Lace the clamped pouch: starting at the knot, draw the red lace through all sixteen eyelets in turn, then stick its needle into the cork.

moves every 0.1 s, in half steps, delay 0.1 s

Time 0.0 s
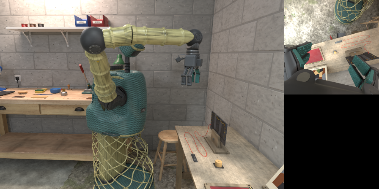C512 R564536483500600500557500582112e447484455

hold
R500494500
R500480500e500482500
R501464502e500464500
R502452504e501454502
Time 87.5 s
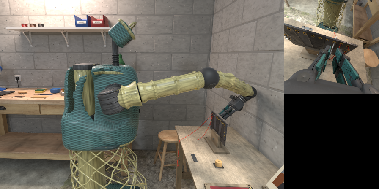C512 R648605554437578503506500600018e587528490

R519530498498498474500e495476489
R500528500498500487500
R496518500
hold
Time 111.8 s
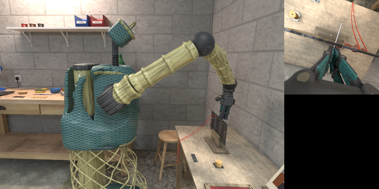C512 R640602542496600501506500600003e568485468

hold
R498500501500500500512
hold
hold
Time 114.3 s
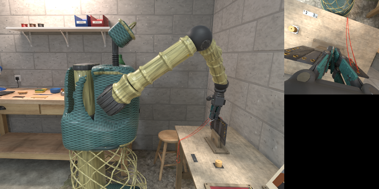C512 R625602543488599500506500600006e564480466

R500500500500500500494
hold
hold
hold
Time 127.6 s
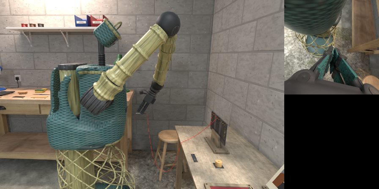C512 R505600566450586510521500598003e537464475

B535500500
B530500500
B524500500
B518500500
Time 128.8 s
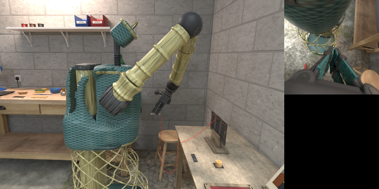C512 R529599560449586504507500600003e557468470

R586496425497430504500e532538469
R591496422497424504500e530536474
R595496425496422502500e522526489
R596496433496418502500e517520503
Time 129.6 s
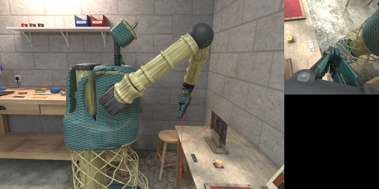C512 R570597534477583450409500542003e567479468

R603498501495396498500e504504518
R601496502496396497500e498500496
R593500504499396498500e497498475
R583502506499396498500e495500453
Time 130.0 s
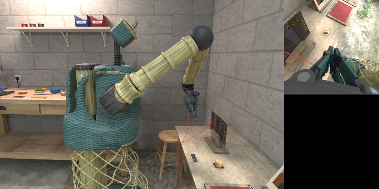C512 R592597534519581445406500467003e567480467

R570508511502394499500e493504435
R557512512503398501500e492510415
R548510512503404501500e492518406
R545510509503416501500e492524406
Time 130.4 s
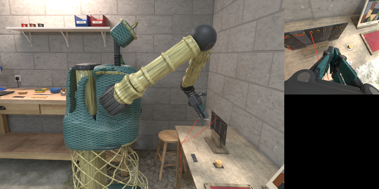C512 R607599536551582473455499411003e566483451

R539508508504440500500e494522427
R533504504503464501500e497516453
R523500502500482500500
R514500502
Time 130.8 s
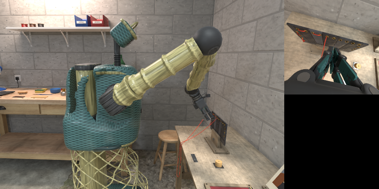C512 R616600537556583495493499400003e565486441

R507498501502498499500
R503498501
hold
hold
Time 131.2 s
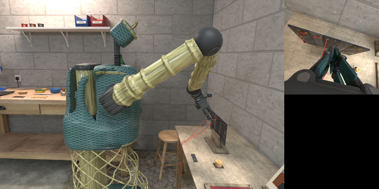C512 R617600537557582497494500400003e565486440

hold
hold
hold
hold
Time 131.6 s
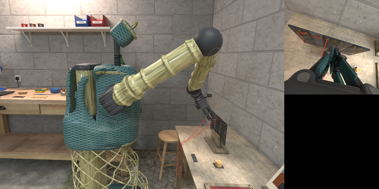C512 R617600537557582497494500400003e565486440

hold
hold
hold
hold
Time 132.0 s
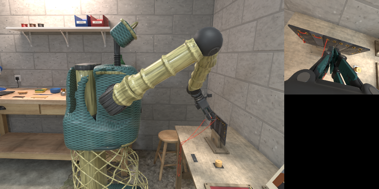C512 R617600537557582497494500400003e565486440

hold
hold
hold
hold
R503500501
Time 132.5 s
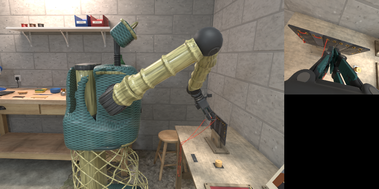C512 R617600537557582497494500400003e565486440

R507500501
R510500502
R510502502
R509502500499500498500
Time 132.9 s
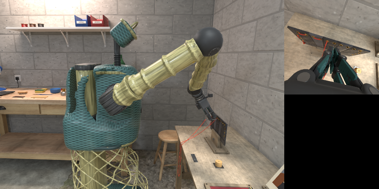C512 R619601537557582497494500400003e566487441

R511500499500500496500
R511500499499500494500
R511502499497502490500
R512504501499502485500e509506509
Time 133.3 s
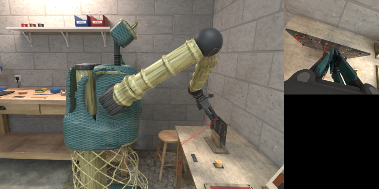C512 R621601537561579496494500400003e566487442

R512504501500500482500e509510509
R510504497499500480500e509506514
R511504499498500477500e511508517
R512502501497500475500
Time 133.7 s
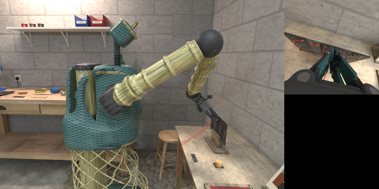C512 R624602536572569495494500400003e568488445

R507502501498500483500
R503500501500500491500
hold
hold
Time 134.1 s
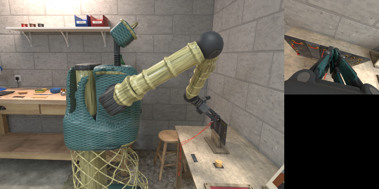C512 R625602537578563495494500400003e570489447

R500500500501500502512
hold
hold
hold
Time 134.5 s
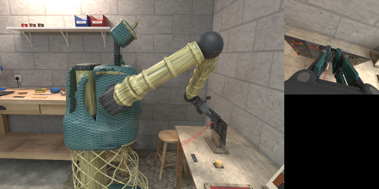C512 R625602536577563495494500400018e569489447

R498498501
R491498500500500504500
R480496501501500511500
R468504502501498520500
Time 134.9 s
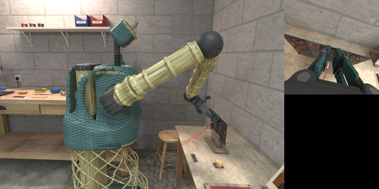C512 R623602537575566496494500400018e568488446

R456516501500498531500e493496481
R456526501501500535500e498506479
R462532501503500534500e503512483
R479532502501500524500e508516489
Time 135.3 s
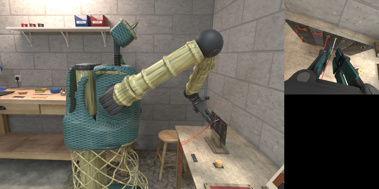C512 R614607537557582497495500400018e568489442

R498528501501500511500
R504520500500500504500
hold
hold
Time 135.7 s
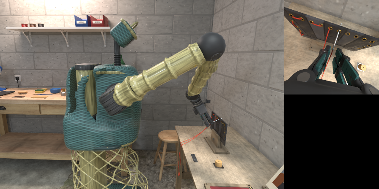C512 R614611537553585497495500400018e569491443

hold
hold
hold
R501502502502502499500
R501502502502504499482
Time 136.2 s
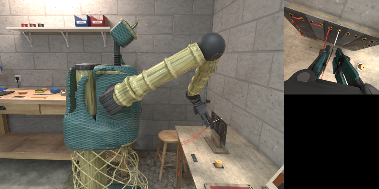C512 R614611537553585497494500400018e570491442

R501502502
hold
hold
R500498500499500503500
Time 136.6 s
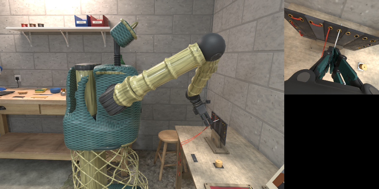C512 R614611537553585497493500400003e570492443

R500488500501500515500
R502476499502500532500e490500471
R510470497502498541500e495514462
R521470498503498543500e503526465
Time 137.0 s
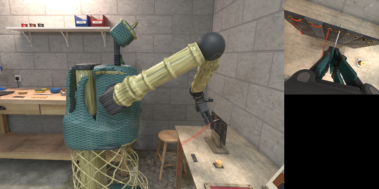C512 R615607537535594497493500400003e568492438

R530476499504498540500e511536477
R535478499501500535500e517540485
R532486498502500528500e518538491
R528494498502498519500
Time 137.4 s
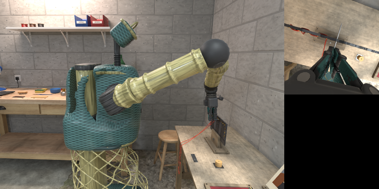C512 R621603536508600500494500400003e572500434

R518496500
R509498500498500501500
hold
R502500499500500500512
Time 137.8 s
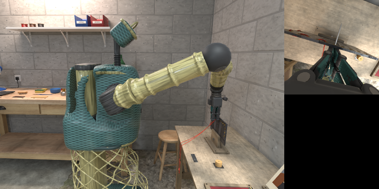C512 R624602536504600500494500400003e573502435

hold
hold
R499498503
R498496501
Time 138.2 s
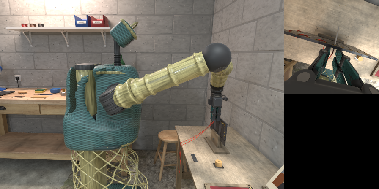C512 R624602536504600500495500400018e573502435

R494476501
R494458501
R515456499500500496500e490484498
R548466499499500494500e500496504
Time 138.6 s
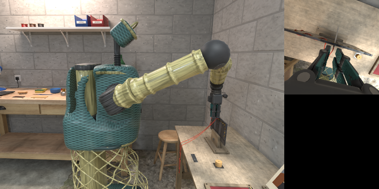C512 R625595536506600500494501400018e571498434

R576484496498500492500e510508515
R585500496500500491500e517516521
R560520500501500493500e517518516
R527538500499500494500e513518509
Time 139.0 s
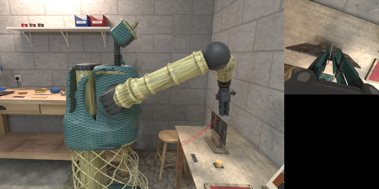C512 R640595535511599500495501400018e574501438

R502546499
R491540500
R492522502
hold
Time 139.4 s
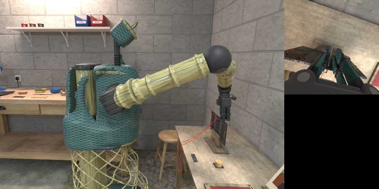C512 R640603535512599499495500400018e575504439

R498500501
hold
R498500501500500500490
R496500502
R494500501501502502500
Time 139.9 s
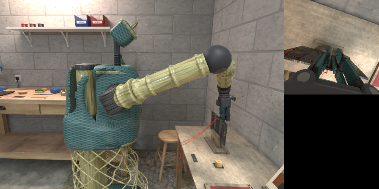C512 R640603535513599499495500400012e575504439

R495498498
R497498499500500500494
hold
hold
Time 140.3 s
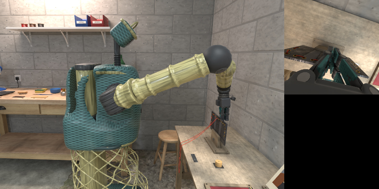C512 R639603535512599500494500400003e575504438

hold
R500500500499500498500
R504500500500500491500
R510500502499500485500
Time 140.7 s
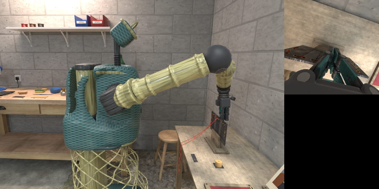C512 R639603535513599499494500400003e574503438

R524502499498500477500e494486505
R540502496497506470500e495482513
R559494480493536468500e495466540
R574486460490568465500e498456570
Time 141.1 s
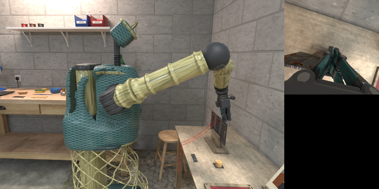C512 R646603534531595496488500401003e574498443

R570484452486586467500e504464591
R554488451483596475500e513482605
R539492452482602482500e519502607
R525494455483604488500e524522600
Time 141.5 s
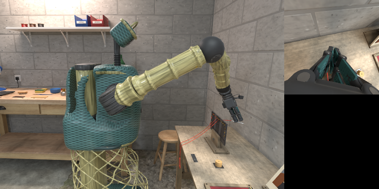C512 R660600524536585463429499429003e576494463

R509496464486606494500e528538589
R498496477489606496500e530550575
R485498492491606500500e529560559
R476498505495606503500e527562542
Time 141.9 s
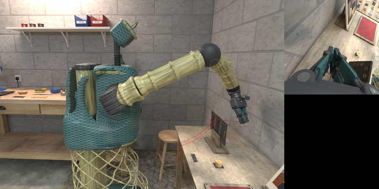C512 R661599517500580440400500501003e582504478

R470500517496606502500e526562525
R468500522498606501500
R467504529501606502500
R469504533502606499500e510528462
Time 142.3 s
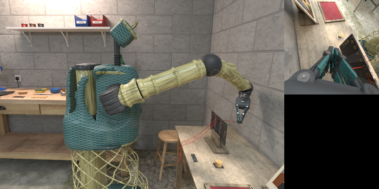C512 R655599521457580458431501573003e586515480

R470506535502600499500
R471506532504592498500
R468502527504566498500
R466496517504538500500
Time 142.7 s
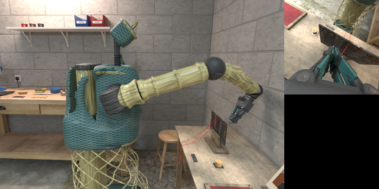C512 R648601528442581496494501600003e585513469

R478496509503518501500
R492498502
hold
hold
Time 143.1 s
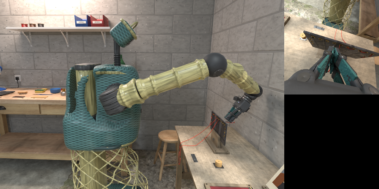C512 R644601529442581504506500600003e584511466

hold
hold
hold
hold
